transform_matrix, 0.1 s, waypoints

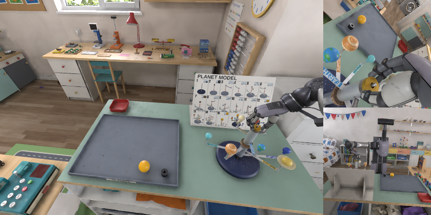R 435 -418 1034, 0 0 -100, 37 93 0, 21, tips 13 23 105, 20 56 105, 5 57 105, -8 35 47. Base. Head -8 41. Camera 133 -15 1439, 75 -10 -65, -14 -99 0
matrix: -0.929 0.370 0.000 0.435 0.370 0.929 0.005 -0.418 0.002 0.005 -1.000 1.034; gripper: 0.021; thumb: 0.013 0.023 0.105; index: 0.020 0.056 0.105; middle: 0.005 0.057 0.105; ring: -0.008 0.035 0.047
base: 0.000 0.000 0.000
head: -0.139 0.714

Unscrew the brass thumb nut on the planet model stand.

matrix: -0.870 0.493 -0.001 0.436 0.493 0.870 0.002 -0.417 0.002 0.001 -1.000 1.033; gripper: 0.022; thumb: 0.013 0.021 0.105; index: 0.020 0.058 0.105; middle: 0.005 0.059 0.105; ring: -0.008 0.035 0.048
base: 0.001 0.000 0.000
